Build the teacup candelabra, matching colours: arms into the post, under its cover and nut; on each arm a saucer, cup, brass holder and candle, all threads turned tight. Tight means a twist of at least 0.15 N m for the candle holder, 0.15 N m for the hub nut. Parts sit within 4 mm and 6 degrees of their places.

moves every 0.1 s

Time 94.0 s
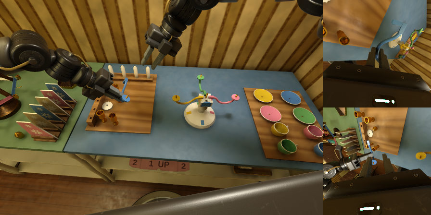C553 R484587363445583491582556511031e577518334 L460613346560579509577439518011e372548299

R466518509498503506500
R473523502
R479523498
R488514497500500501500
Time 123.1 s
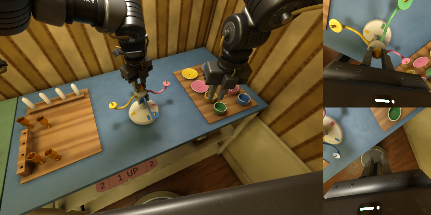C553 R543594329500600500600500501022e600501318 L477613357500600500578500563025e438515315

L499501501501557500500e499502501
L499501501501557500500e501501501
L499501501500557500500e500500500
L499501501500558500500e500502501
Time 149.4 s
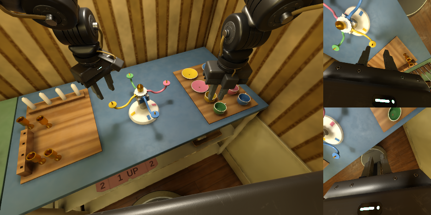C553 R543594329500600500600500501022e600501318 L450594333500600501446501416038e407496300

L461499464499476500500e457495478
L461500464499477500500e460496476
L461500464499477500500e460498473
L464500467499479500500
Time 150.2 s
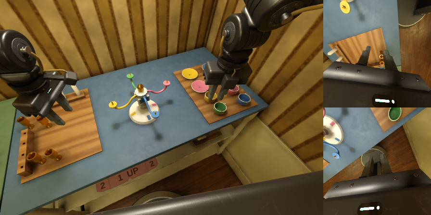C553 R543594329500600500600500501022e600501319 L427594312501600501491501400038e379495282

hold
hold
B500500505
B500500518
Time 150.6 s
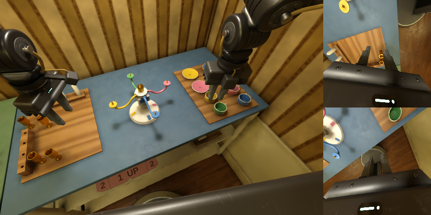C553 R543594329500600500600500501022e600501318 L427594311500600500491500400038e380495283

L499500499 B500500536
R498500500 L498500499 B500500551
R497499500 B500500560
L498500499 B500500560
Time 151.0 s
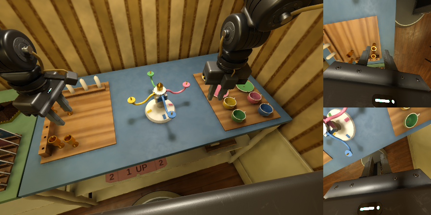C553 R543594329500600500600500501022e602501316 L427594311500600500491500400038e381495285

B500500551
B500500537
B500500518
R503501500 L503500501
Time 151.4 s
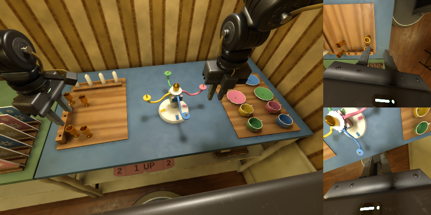C553 R543594329500600500600500501022e600501319 L427594311500600500491500400038e380495282

hold
hold
hold
hold
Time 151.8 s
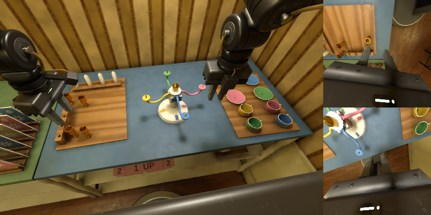C553 R543594329500600500600500501022e600501318 L427594311500600500491500400038e380495283

R510509510500504500500
R522519521500507500540
R530526529500509500540
R533528532500510500540
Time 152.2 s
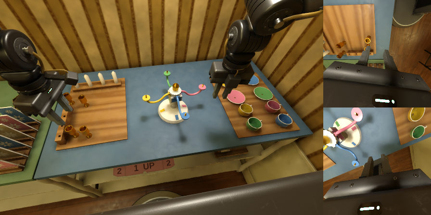C553 R552602338500600500600500491031e605508319 L427594311500600500491500400038e380495282

R533529532500511500540
R532528531501511500540e515521501
R532528531501511500540e513521501
R533528532501511500540e514529502
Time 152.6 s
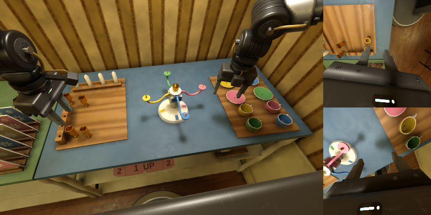C553 R566614351500600500597500475088e612518320 L427594311500600500491500400038e380495283

R533529532501511500529e511530503
R533529532501511499500e508525503
R532528532501511499500
R532527533500511500500e501526506
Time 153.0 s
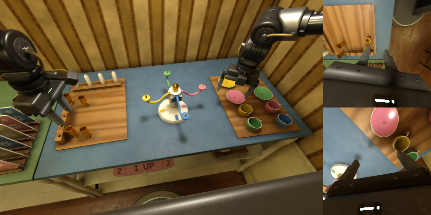C553 R580627364500600500591500460110e615529322 L427594311500600500491500400038e380495282

R532528533500511500500e499529507
R531528531501510500500
R527524528501509500500e493524508
R521518522501508500500e494520506
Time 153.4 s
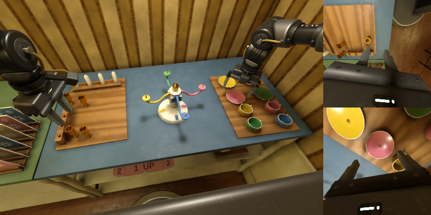C553 R593637376500600499585500447110e613540325 L427594311500600500491500400038e380495282

R511510512e497512503
R503503505
hold
R499499500
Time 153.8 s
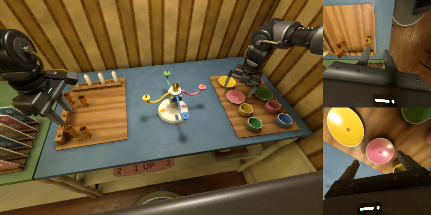C553 R595639379500600500583500445110e613543326 L427594311500600500491500400038e380495282

hold
hold
hold
R499499500
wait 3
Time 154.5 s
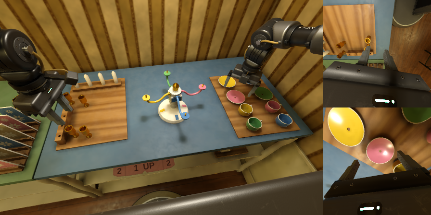C553 R595639379500600500584500445110e613543326 L427594311500600500491500400038e380495282

R504509497500501500500
R507518494
R506523495500501500500
R503522498
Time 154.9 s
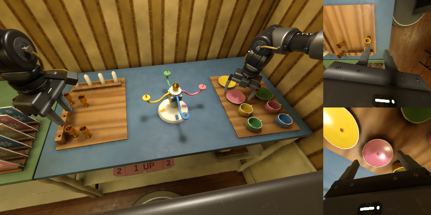C553 R596645377500600500583500444110e614547325 L427594311500600500491500400038e380495282

R500517500
R500510500
R500504500
R500501500
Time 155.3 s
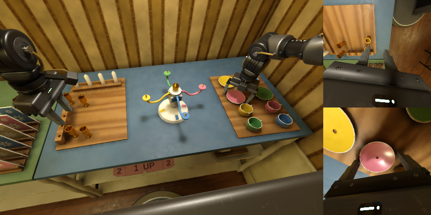C553 R597650377500600500583500444110e613550326 L427594311500600500491500400038e380495282

hold
R500500500500500500460
R500500500500500500460
R500499500500500500460
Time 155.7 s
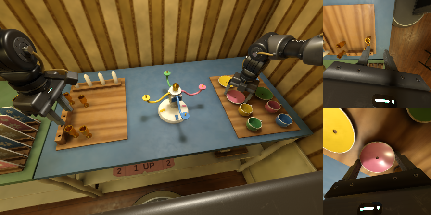C553 R597650377500600500583500444092e613550326 L427594311500600500491500400038e380495282

R500499500500500500460
R499500500500500500490
R499500500500500500490
R500500500500500500490
hold
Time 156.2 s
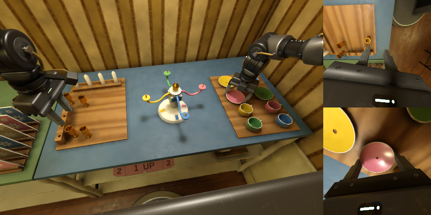C553 R597650377500600500583500444091e613550326 L427594311500600500491500400038e380495282

hold
R500499499
hold
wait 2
R499486500500499500500
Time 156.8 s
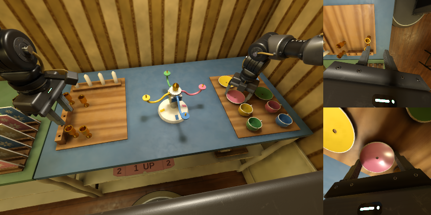C553 R597650377500600500583500444091e613550326 L427594311500600500491500400038e380495282

R497472499500496500500
R487466494500484500500
R476467488500471500500
R469468485500462499500
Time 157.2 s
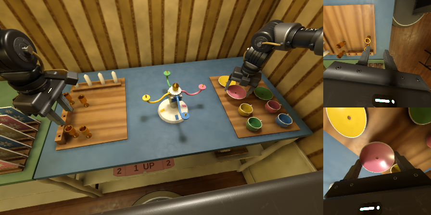C553 R591637375500600501593500464091e615541324 L427594311500600500491500400038e380495282

R466468484500458500500e494472500
R465469484499458500500e491472501
R466469484499458500500e489473501
R466469484499458500500
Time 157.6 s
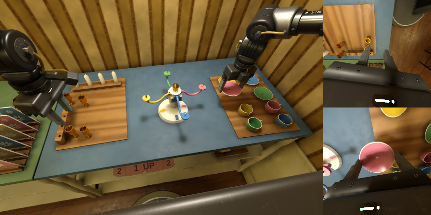C553 R577624368501600501597499526091e612530324 L427594311500600500491500400038e380495283

R466469484499458500500
R465468485500458500500
R467470485500460500500
R473475487499466500500
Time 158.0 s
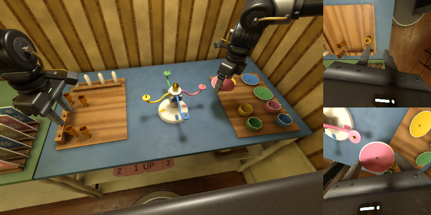C553 R562611362501600501564499577091e606519324 L427594311500600500491500400038e380495282

R480481490499474500500e488481499
R489490495499486500500
R496497499
R500500500500500501500
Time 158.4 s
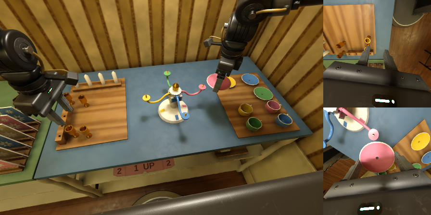C553 R557606359501600500544500590091e602515325 L427594311500600500491500400038e380495283

hold
hold
R489504505
R478507511
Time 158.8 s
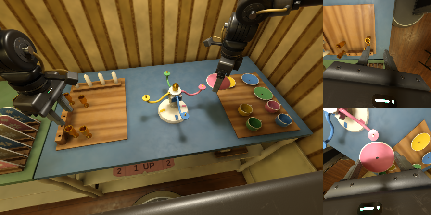C553 R555607360500600500544500590091e601515325 L427594311500600500491500400038e380495283

R473509514
R474509513
R482509509
R490509504500500500500
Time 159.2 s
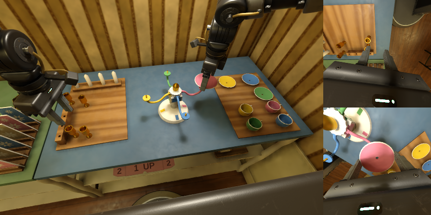C553 R546611365500600500544500590091e591518330 L427594311500600500491500400038e380495282

R496508502
R499507501
R500510500
R500513500
